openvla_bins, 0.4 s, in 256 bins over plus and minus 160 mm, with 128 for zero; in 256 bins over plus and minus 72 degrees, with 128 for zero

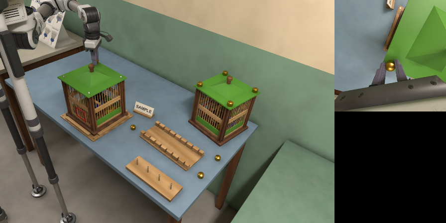R -352 -248 1293, -6 78 62, -7 62 -78, 25. Base. Camera 889, 7 -78 -63

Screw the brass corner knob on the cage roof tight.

128 128 128 122 192 179 33 128 128 128
